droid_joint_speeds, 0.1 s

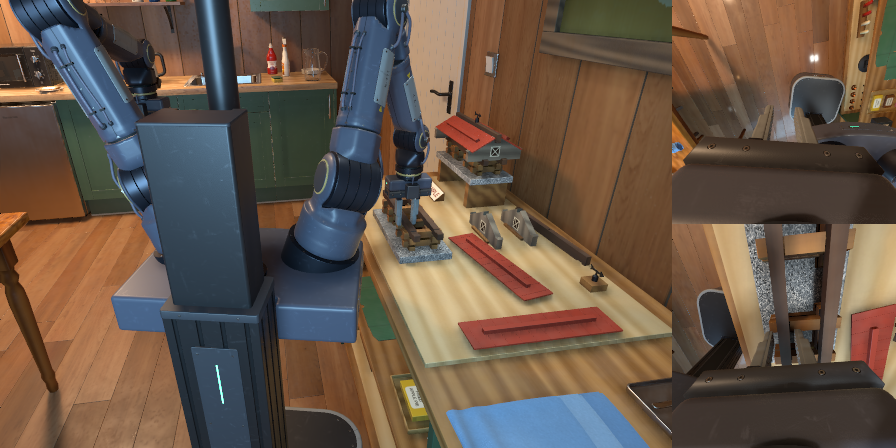R joints -22 26 -56 128 8 27 -51, 310 -336 92, 0 0 -100, 26 -97 0, 29. L joints 20 -7 9 113 -20 71 -5, 316 327 283, 0 0 -100, 0 -100 0, 29. Torso joints 538. Base. Camera -772 -266 610, 89 10 -44, 10 -99 -1

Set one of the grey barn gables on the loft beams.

[-0.04, -0.03, -0.04, -0.01, -0.03, 0.04, 0.02, 0.73, 0.00, 0.00, 0.00, 0.00, 0.00, 0.00, 0.00, 0.74, 0.001, 0.000, 0.000, 0.00]
